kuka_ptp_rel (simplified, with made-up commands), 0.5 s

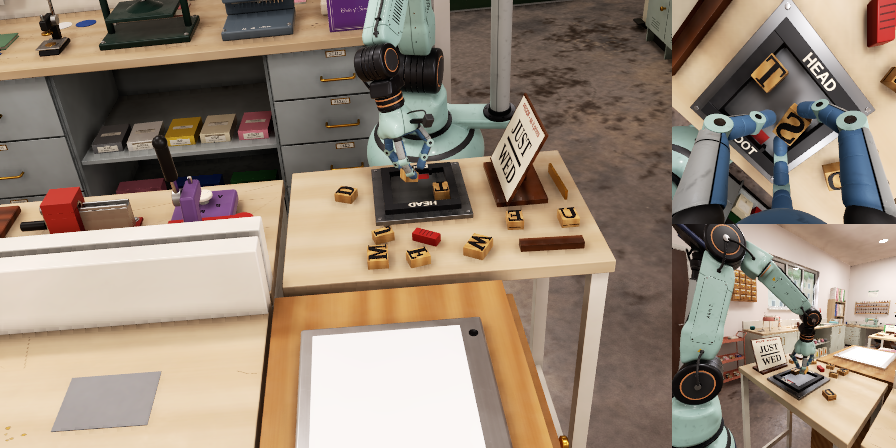R joints 6 -3 122 23 49 40, 362 31 72, 9 27 -96, 50 -85 -19, 34, tips 0 -19 143, 26 10 145, -26 9 145. Torso joints 172. Base. Camera 1793 238 904, -80 -22 -55, -20 97 -10

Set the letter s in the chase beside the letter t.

PTP_REL {A1 -1.31, A2 7.79, A3 -8.57, A4 3.47, A5 10.78, A6 16.30}
GRIP(19.1)
